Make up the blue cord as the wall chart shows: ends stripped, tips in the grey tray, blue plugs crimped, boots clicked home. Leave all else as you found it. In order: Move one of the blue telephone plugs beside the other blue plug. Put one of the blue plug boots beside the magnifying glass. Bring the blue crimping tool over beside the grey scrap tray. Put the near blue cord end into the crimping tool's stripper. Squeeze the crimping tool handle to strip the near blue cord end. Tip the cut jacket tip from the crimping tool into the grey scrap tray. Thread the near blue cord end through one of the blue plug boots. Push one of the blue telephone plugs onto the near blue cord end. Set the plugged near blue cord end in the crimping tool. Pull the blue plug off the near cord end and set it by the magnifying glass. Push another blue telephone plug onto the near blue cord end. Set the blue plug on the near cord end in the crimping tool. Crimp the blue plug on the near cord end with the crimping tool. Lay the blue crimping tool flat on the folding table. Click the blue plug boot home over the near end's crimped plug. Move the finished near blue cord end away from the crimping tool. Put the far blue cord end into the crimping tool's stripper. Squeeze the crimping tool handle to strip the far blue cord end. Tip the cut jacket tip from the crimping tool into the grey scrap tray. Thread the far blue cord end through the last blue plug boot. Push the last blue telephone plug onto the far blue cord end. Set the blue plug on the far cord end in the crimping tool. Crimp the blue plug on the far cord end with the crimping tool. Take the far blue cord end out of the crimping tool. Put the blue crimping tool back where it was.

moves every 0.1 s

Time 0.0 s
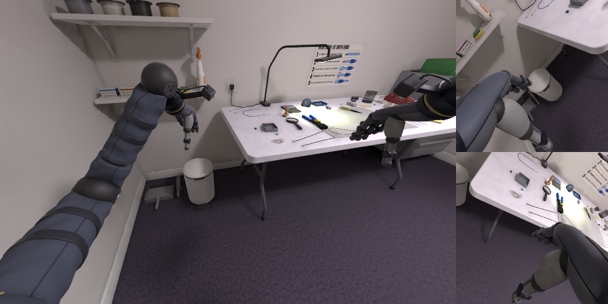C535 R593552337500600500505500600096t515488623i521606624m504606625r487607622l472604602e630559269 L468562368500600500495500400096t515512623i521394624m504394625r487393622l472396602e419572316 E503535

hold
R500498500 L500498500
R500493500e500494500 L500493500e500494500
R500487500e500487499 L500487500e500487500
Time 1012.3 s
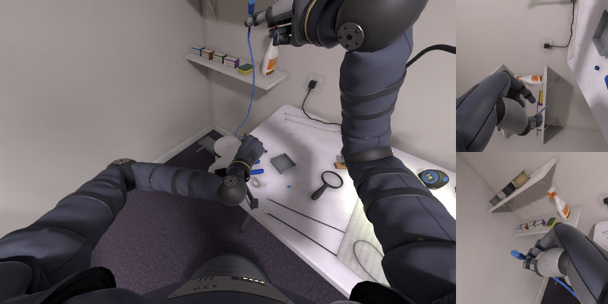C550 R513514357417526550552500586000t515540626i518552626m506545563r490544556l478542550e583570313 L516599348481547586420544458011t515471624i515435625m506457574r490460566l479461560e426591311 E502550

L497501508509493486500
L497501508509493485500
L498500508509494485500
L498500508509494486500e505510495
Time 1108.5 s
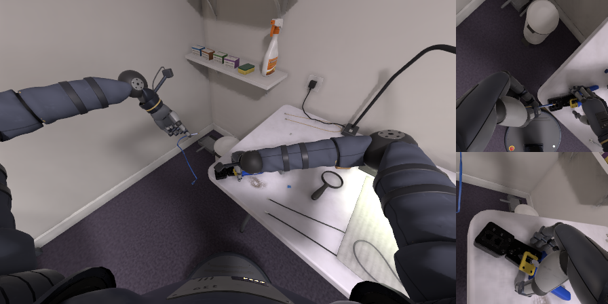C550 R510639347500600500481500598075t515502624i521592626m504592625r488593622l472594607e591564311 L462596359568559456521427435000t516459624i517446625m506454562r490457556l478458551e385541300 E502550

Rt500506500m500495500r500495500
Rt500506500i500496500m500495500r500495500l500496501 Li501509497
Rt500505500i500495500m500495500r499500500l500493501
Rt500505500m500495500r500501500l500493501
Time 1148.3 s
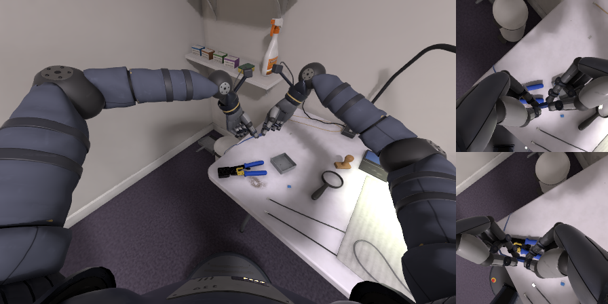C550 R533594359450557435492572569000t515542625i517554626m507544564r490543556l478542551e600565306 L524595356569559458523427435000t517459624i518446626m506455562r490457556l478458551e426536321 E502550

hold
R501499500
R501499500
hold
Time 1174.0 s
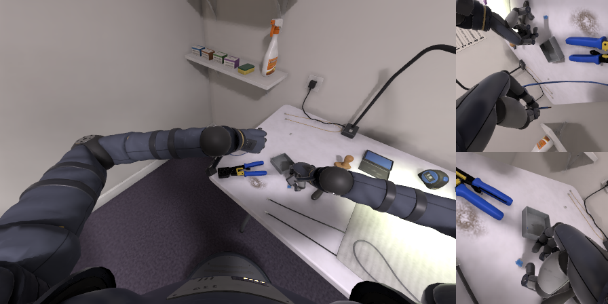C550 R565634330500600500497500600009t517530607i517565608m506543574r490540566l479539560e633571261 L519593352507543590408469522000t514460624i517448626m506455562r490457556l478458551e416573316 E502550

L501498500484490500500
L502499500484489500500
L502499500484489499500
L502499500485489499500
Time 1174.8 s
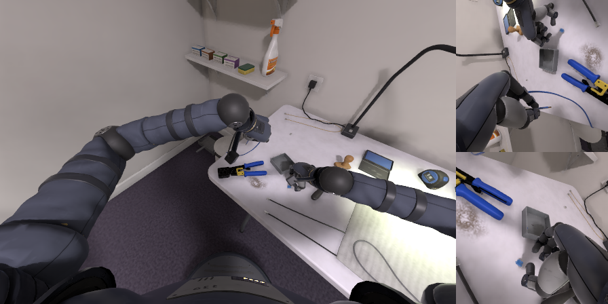C550 R565634330500600500497500600009t517530607i517565608m506543574r490540566l479539560e633571261 L520593351483579559403478502000t514460624i517448626m506455562r490457556l478458551e428569321 E502550

L502500500486487498500
L501500501487487498500
L501500500487488497500
L501501500487487497500
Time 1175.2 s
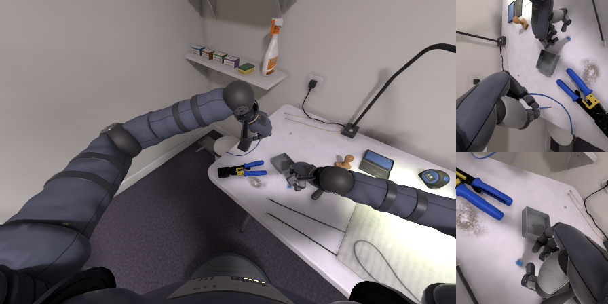C550 R565633330500600500497500600009t517530607i517565608m506543574r490540566l479539560e633571261 L520594350477590537403481488000t514460624i517448626m506455562r490457556l478458551e432568322 E502550

L501501500490490498500
hold
hold
L499500500
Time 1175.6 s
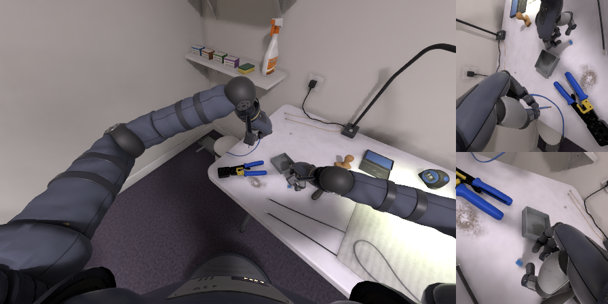C550 R565633330500600500497500600009t517530607i517565608m506543574r490540566l479539560e633571261 L521594350476592530403481483000t514460624i517448626m506455562r490457556l478458551e434568322 E502550

hold
hold
hold
hold
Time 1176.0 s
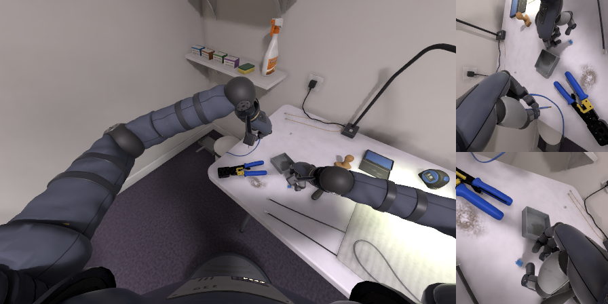C550 R565633330500600500497500600009t517530607i517565608m506543574r490540566l479539560e633571261 L520594350476592530403481483000t514460624i517448626m506455562r490457556l478458551e434568322 E502550

R499506500 L500500500500500499500
R499513500
R499518500e498503503
R499519499e497504503
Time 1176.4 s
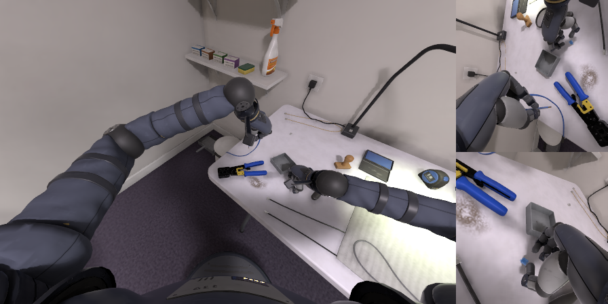C550 R564640330500600500497500600009t517530607i517565608m506543574r490540566l479539560e632573261 L520594350477593530403482483000t514460624i517448626m506455562r490457556l478458551e434569322 E502550

R500516500
R500513499
R500508500
R499505500
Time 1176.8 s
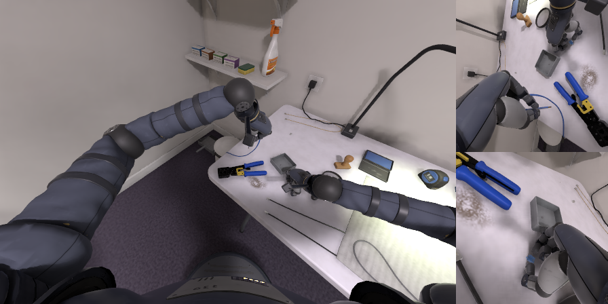C550 R564645330500600500497500600009t517530607i517565608m506543574r490540566l479539560e631575262 L520594350477593530403482483000t514460624i517448626m506455562r490457556l478458551e434569322 E502550

R500502500
hold
R500500500
hold
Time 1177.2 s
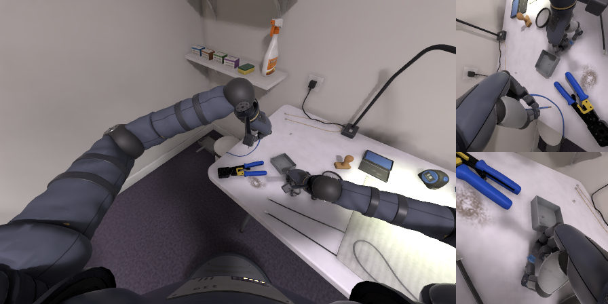C550 R564645330500600500497500600009t517530607i517565608m506543574r490540566l479539560e631575262 L520594350477593530403482483000t514460624i517448626m506455562r490457556l478458551e434569322 E502550

hold
hold
Ri500500499
hold
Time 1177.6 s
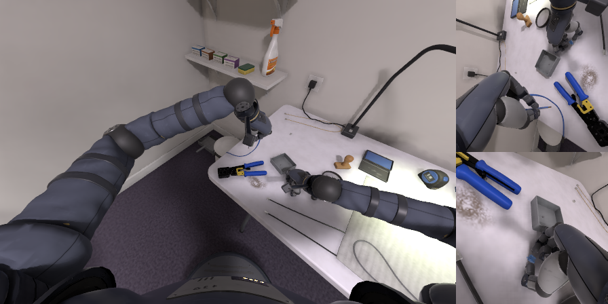C550 R564645330500600500497500600009t517529607i518565608m506543574r490540566l479539560e631575262 L520594350477593530403482483000t514460624i517448626m506455562r490457556l478458551e434569322 E502550

R500501500
hold
hold
hold
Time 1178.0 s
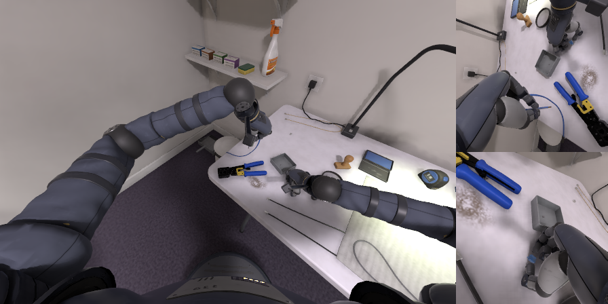C550 R564645330500600500497500600009t517529607i518565607m506543574r490540566l479539560e631576262 L520594350477593530403482483000t514460624i517448626m506455562r490457556l478458551e434569322 E502550

hold
Rt500501500
Rt500505500i500496501
hold
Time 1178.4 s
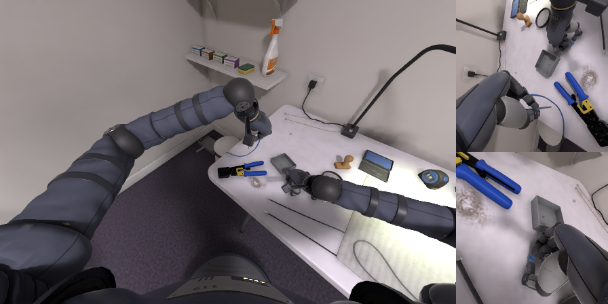C550 R564645330500600500497500600005t517532607i518563608m506543574r490540566l479539560e631576262 L520594350477593530403482483000t514460624i517448626m506455562r490457556l478458551e434569322 E502550

Ri500495500
R500501499i500495500
Rt500501500i500495500
Rt500502500i500495500
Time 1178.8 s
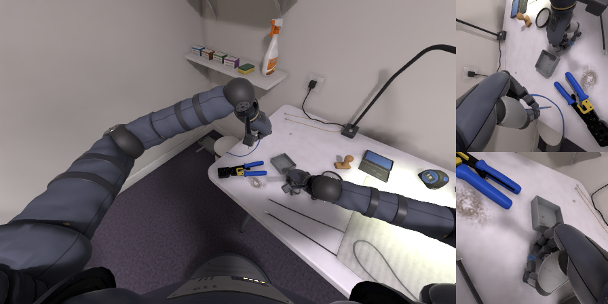C550 R564645330500600500497500600001t517535607i518557608m506543574r490540566l479539560e631575262 L521594350477593530403482483000t514460624i517448626m506455562r490457556l478458551e434569322 E502550

Rt500501500i500497500
Rt500500499i500499499m500500499r500500499l500500499
Rt501502498i501497498m500500497r500500497l500500497
Rm500500497
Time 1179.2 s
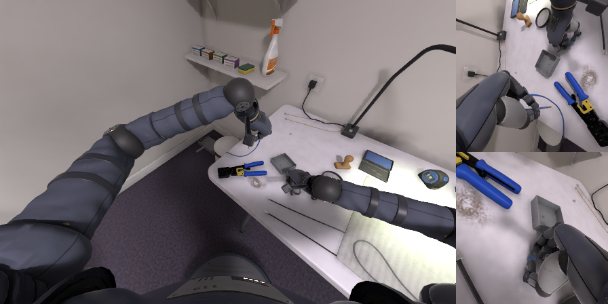C550 R564645330500600500497500600000t517535606i519556607m506543572r490540564l479539558e631575262 L520594350477593530403482483000t514460624i517448626m506455562r490457556l478458551e434569322 E502550

R500500500t501504498i501496499m500500497r500500497l501500497
Rm500500497r500500497
Rm500500497l501501498
Rm500500497r500500497l500500498
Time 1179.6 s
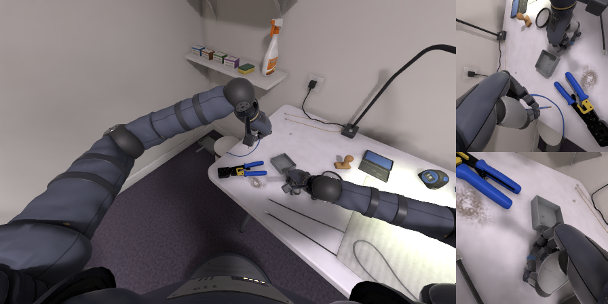C550 R564645330500600500497500600000t518535606i519556608m506543568r491540561l479540555e631575262 L520594350477593530403482483000t514460624i517448626m506455562r490457556l478458551e434569322 E502550

Rm500500497l500500498
hold
Rm500501498r499501498l500501498
hold
